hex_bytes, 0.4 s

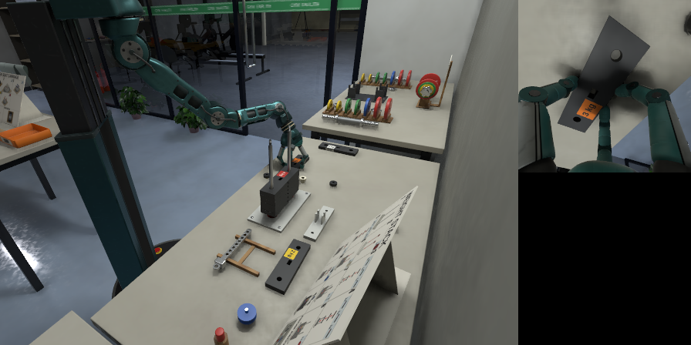R 114 622 1115, 0 100 0, -84 0 54, 52, tips 0 -52 152, 23 13 149, -22 13 149. Base. Camera 636, -2 51 86, 100 4 0

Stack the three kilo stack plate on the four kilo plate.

8057FD5C3800800800BF780080080081A7E78027E77D97F8800800800
